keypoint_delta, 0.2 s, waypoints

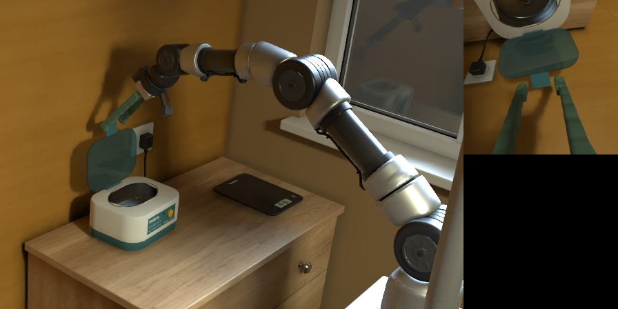R -208 710 1780, -55 77 33, -51 1 -86, 55. Camera 987, 5 39 92, 99 -11 0

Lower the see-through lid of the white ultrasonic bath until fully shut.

R496505501500499502500500502
